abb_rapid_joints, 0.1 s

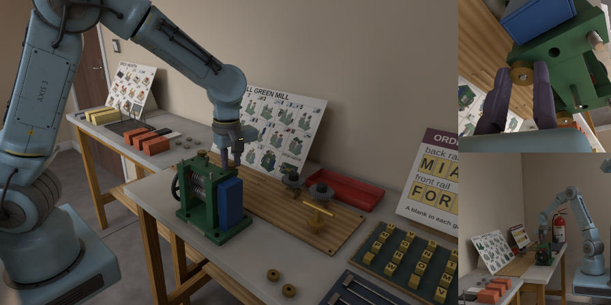R joints 40 20 17 110 -23 60 -108, 459 -200 1031, 0 0 -100, -96 29 0, 23. Torso joints 518. Base. Camera 0 -670 1369, 64 64 -42, 71 -71 -1
MoveAbsJ [40.3,20.3,17.2,109.9,-23.4,59.6,-108.2], vmax, fine, tool0;
g_MoveTo 23.3;
Set_torso [517.8];
Set_base [0.0,0.0,0.0];

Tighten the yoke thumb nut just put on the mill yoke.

MoveAbsJ [34.7,20.1,11.4,109.4,-20.8,59.4,-82.7], vmax, fine, tool0;
g_MoveTo 13.8;
Set_base [0.1,0.0,0.0];
